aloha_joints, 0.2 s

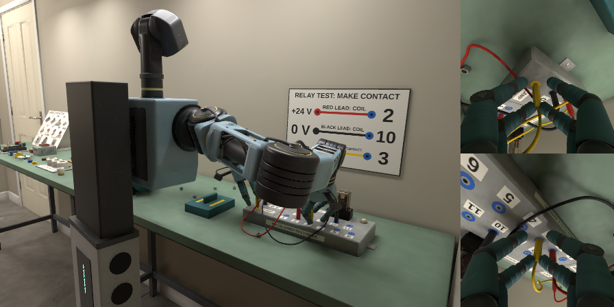R joints 113 110 -120 129 -90 66 49, 369 -354 73, 29 30 -91, -85 52 -10, 24, tips 19 -20 131, 19 20 131, -19 9 127, -19 -10 128. L joints 88 -3 -97 108 -118 81 163, 333 -144 80, 35 -20 -91, 66 74 9, 24, tips 19 20 131, 19 -20 131, -19 -8 126, -19 9 127. Torso joints 680. Base. Camera -397 -794 413, 68 71 -19, 72 -69 2
[1.537, -0.058, -1.695, 1.893, -2.062, 1.420, 2.837, 0.22, 0.019, 0.020, 0.131, 0.019, -0.020, 0.131, -0.019, -0.008, 0.126, -0.019, 0.009, 0.127, 1.976, 1.927, -2.097, 2.251, -1.572, 1.154, 0.853, 0.22, 0.019, -0.020, 0.131, 0.019, 0.020, 0.131, -0.019, 0.009, 0.127, -0.019, -0.010, 0.128, 0.680, 0.000, 0.000, 0.000]

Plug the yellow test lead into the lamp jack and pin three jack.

[1.528, -0.058, -1.708, 1.885, -2.066, 1.413, 2.834, 0.22, 0.019, 0.020, 0.131, 0.019, -0.020, 0.131, -0.019, 0.011, 0.116, -0.019, -0.011, 0.117, 1.976, 1.926, -2.096, 2.251, -1.573, 1.155, 0.854, 0.22, 0.019, -0.020, 0.132, 0.019, 0.020, 0.132, -0.019, -0.010, 0.116, -0.019, 0.010, 0.116, 0.680, 0.000, 0.000, 0.000]
